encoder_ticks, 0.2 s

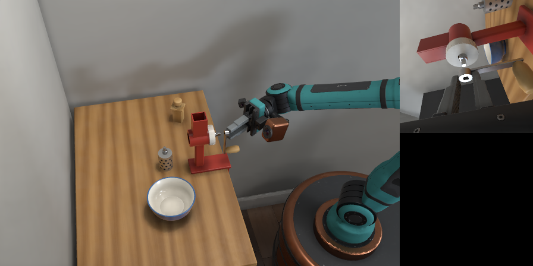R joints 52 -21 134 -79 -66 -25, 497 -229 139, 98 21 0, 0 0 -100, 20. Base. Camera 1031 527 1122, -33 -59 -73, -87 49 0
2637,1808,3571,1144,1296,1767,20,0,0,2048

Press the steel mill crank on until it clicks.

2622,1823,3559,1153,1311,1761,9,0,0,2048
